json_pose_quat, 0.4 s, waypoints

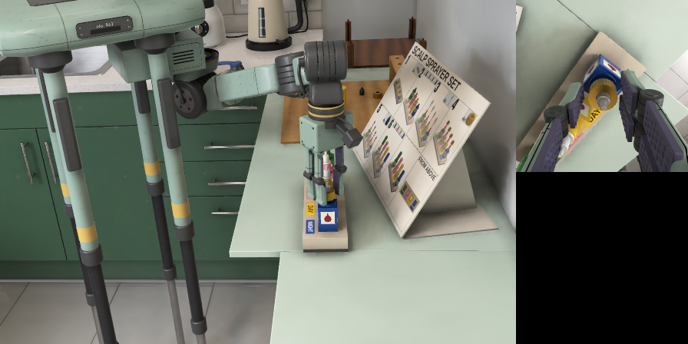R 266 -633 1015, 0 0 -100, -99 -16 0, 37. Base. Camera -245 -1577 1585, 33 83 -44, 91 -40 -7
{"arm": {"position": [0.266, -0.633, 1.015], "rotation": [0.000, 0.761, -0.649, -0.002], "gripper": 0.037}, "base": [0.000, 0.000, 0.000]}

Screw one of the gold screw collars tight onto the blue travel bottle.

{"arm": {"position": [0.266, -0.633, 1.016], "rotation": [0.000, 0.856, -0.518, -0.001]}}
